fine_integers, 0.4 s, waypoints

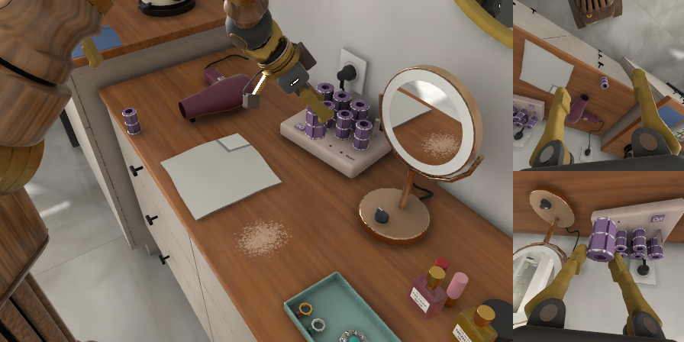R 475 -510 183, 25 -53 -81, 90 44 -1, 37. L 427 -50 267, 0 0 -100, 0 100 0, 100. Camera -177 -562 622, 71 19 -68, 23 -97 -4
47515,-51005,18260,13638,21875,-4525,3674,42739,-5031,26709,6,-31409,-21,10000

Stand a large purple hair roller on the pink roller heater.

58366,-61829,17672,15817,20691,-5079,0,42736,-5073,26707,12,-31407,-23,10000
